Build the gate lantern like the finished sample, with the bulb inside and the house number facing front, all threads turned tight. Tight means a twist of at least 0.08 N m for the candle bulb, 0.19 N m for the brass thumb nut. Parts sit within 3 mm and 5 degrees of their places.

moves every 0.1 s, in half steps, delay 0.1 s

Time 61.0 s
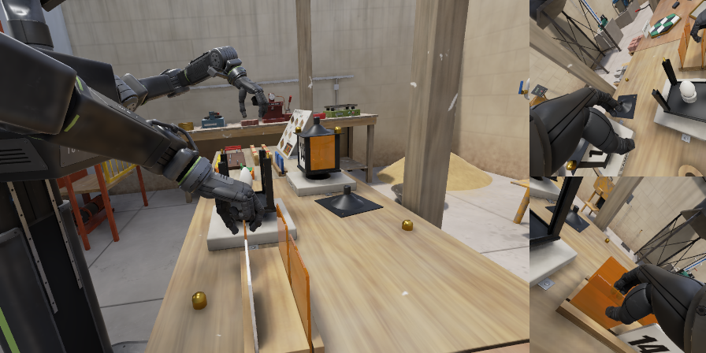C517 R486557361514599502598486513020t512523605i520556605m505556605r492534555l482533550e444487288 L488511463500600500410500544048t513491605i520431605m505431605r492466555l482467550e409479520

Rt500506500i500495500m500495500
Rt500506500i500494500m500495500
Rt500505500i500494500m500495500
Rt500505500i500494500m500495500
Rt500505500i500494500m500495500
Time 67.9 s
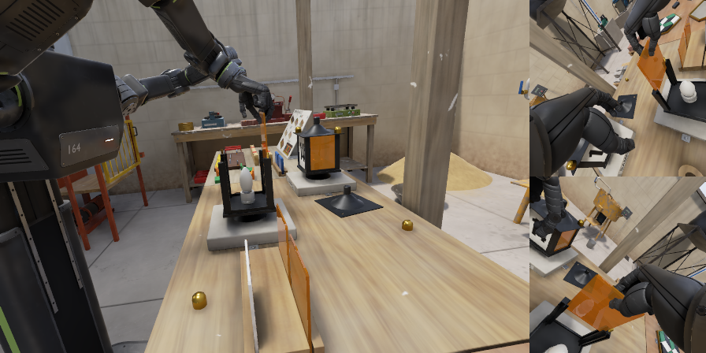C517 R496515421516599502598484512000t512535604i520545605m505545605r491536547l482535543e454450346 L488511463500600500410500544048t513491605i520431605m505431605r492466555l482467550e409479520

R499594499e527554516
R497594497e532570510
R497580497e530568505
R497564497e524562502
R497544497e516546502
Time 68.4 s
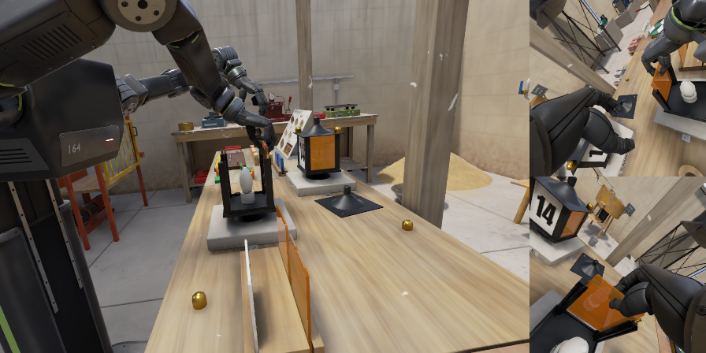C517 R496535422515599502598485512000t512535604i520545605m505545605r491536547l482535543e460462349 L488511463500600500410500544048t513491605i520431605m505431605r492466555l482467550e409479520

R496528499
R497514497
hold
R499504499
R499504499
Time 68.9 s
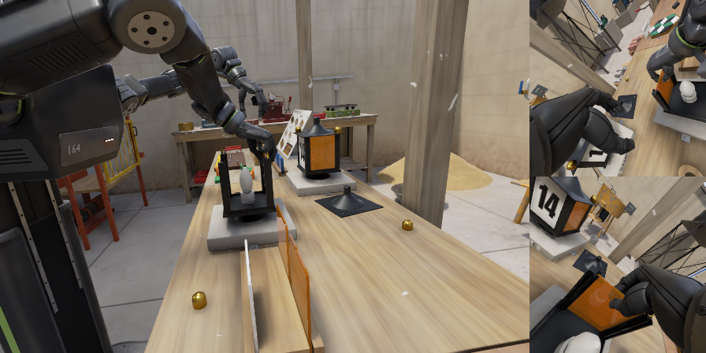C517 R496541422516599502598484512000t512535604i520545605m505545605r491536547l482535543e462468349 L487511463500600500410500544048t513491605i520431605m505431605r492466555l482467550e409479520

hold
R499498499500500500500
Rt505535477i495479488m498480486
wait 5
R499498499
hold
Rt503528484i496484492m498484490
R497502497t501510496i499495498m499494497
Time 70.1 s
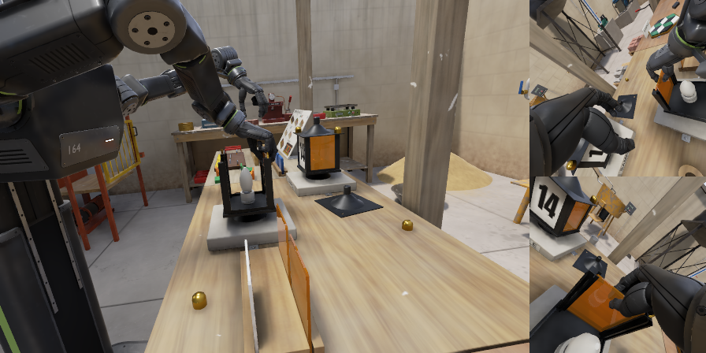C517 R496541422516599502598484512000t512535604i520545605m506545605r491536547l482535543e462468349 L488511463500600500410500544048t513491605i520431605m505431605r492466555l482467550e409479520

R497504497t500499500i500501500m500501500
Rt500499500i500502500
R497504497t500499500i500502500m500502500
Rt500498500i499502500m500502500
Rt500494500i500505500m500505500r500499501l500500501
Rt500493500i500505500m500506500r500498503
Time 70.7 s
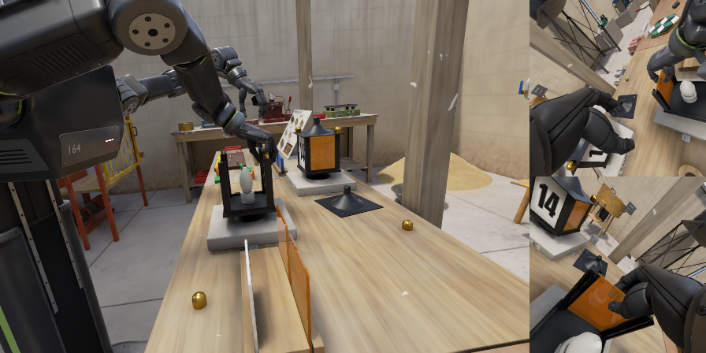C517 R496541422516599502598484512003t512532604i520547606m506548605r491536547l482535543e462469349 L488511463500600500410500544048t513491605i520431605m505431605r492466555l482467550e409479520

Rt500495500m500504500r500498505l501498504
Rm500501500l500499503
Rl501499505
Rr500500502
Rl501499502
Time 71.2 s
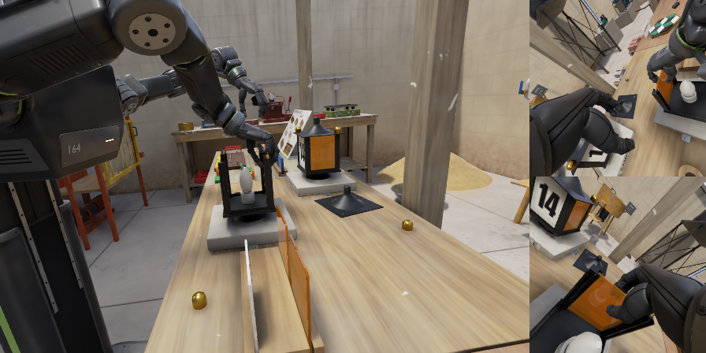C517 R496541422516599502598484512014t512526604i520553606m506553605r491534552l482534547e462469349 L488511463500600500410500544048t513491605i520431605m505431605r492466555l482467550e409479520

R499496499r500500502l500500501
R499494499t500497500i500503500m500503500l500500501
R497478497r500500502l500500501
R497456497
R497424494
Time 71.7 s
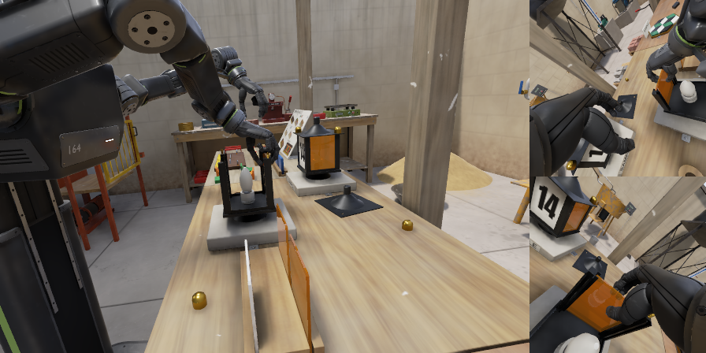C517 R496539422516599502598484512019t512523604i520555606m506555605r491534555l482533550e462468349 L488511463500600500410500544048t513491605i520431605m505431605r492466555l482467550e409479520

R499402487e481446474
R502416453e481450449
R507448418e485464418
R510488390e489488399
R514514379500498503500e488504392
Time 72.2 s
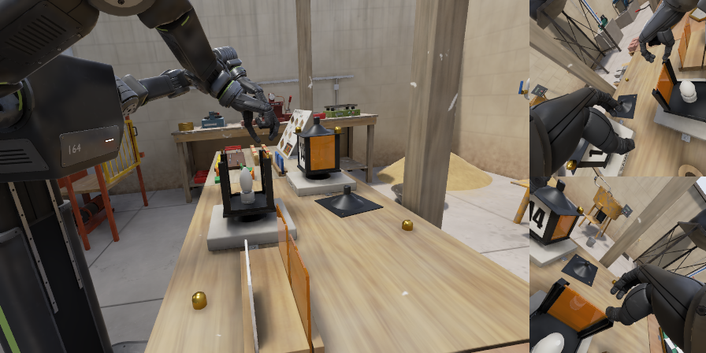C517 R497524412516599503598484512020t512523604i520556606m506555605r491534555l482533550e459458339 L488511463500600500410500544048t513491605i520431605m505431605r492466555l482467550e409479520

R514528376e485514392
R512532377e479520392
R511534379e474522395
R509534377e467526396
R511538379499498501500e462528403
